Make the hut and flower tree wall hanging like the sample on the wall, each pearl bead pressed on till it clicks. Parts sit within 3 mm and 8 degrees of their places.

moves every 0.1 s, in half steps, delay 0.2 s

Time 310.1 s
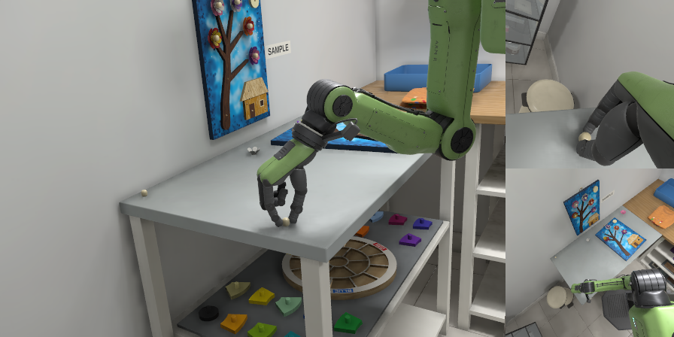C519 R505596443500600500403500475002t515533624i516558625m507544573r490540565e589575481

hold
hold
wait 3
R498490501
R495476503502502499500
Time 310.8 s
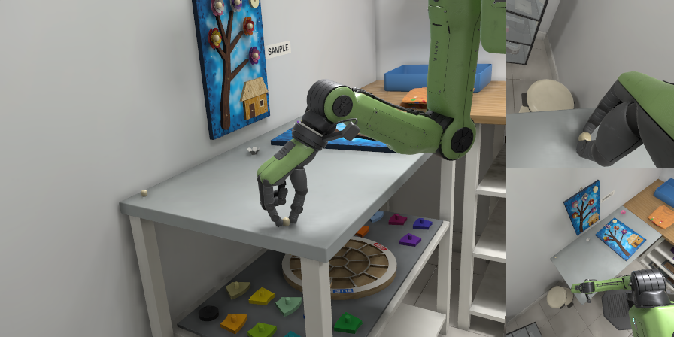C519 R505596444500600500403500475002t515533624i516558625m507544571r490540563e589575481

R477460512501510497500
R456454523501520497500
R435470536501528497500
R425488546503532496500
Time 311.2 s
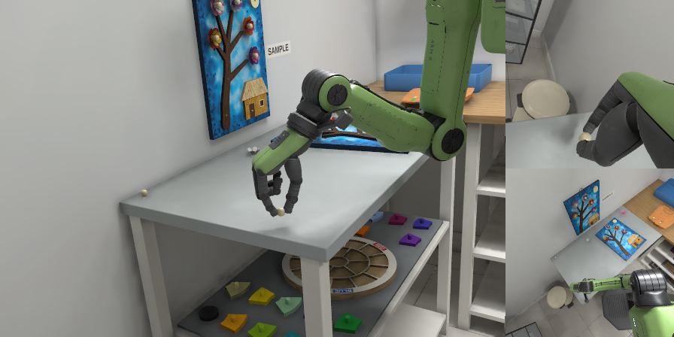C519 R503591445500600500403501478002t515533624i516558625m507544571r490540563e585574481

R422494554502532499500
R424492558501534502500
R427486558501534502500
R430482561501534502500
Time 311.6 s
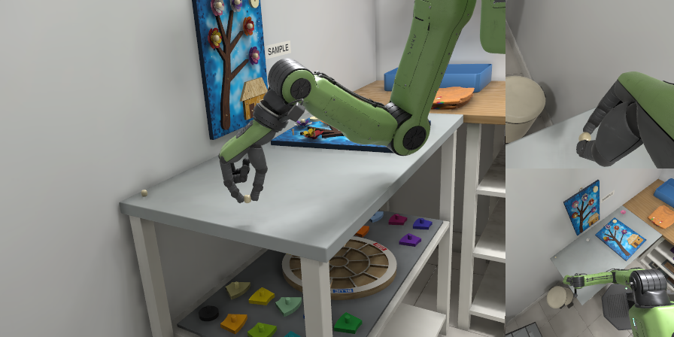C519 R488587453503600501400503499002t515533624i516558625m507544571r490540563e569571486

R434480564500534504500
R441480560500530504500
R464484539500518504500
R488492515501508502500
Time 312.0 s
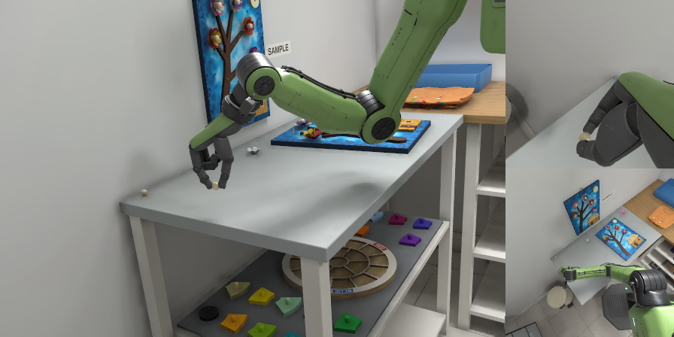C519 R472583468501600500404501527002t515533624i516558625m507544571r490540563e556566492

hold
R503500501
hold
hold
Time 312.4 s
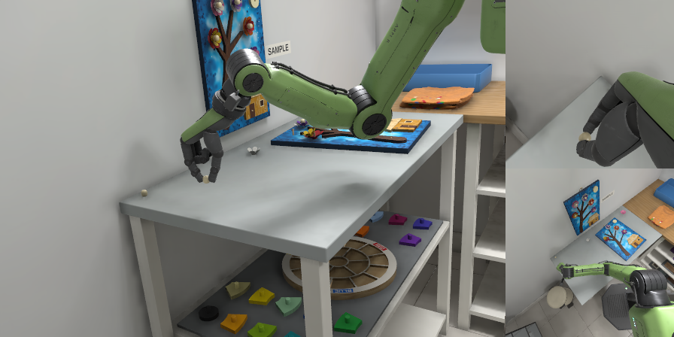C519 R469582471500600500406500533002t515533624i516558625m507544571r490540563e552563494

B500500498
B500500490
B500500477
B500500464
